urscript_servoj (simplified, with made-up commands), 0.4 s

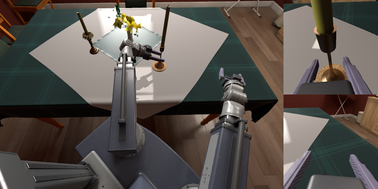R joints -16 6 3 0 -20 1, 657 9 882, 90 26 -34, 28 -96 0, 80. L joints 46 18 21 59 -79 -84, 530 378 843, 74 -45 -50, -53 -85 0, 50. Torso joints 474. Camera 9 47 1408, 37 35 -86, 69 -72 0
right: servoj([-0.2871, 0.006, 0.003, -0.0075, -0.3473, 0.0109])
right: rq_move(0)
left: servoj([0.8023, 0.018, 0.021, 1.0325, -1.3845, -1.4621])
left: rq_move(96)
set_torso([0.474])

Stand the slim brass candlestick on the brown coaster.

left: servoj([0.9215, 0.014, 0.017, 1.0432, -1.4864, -1.5239])
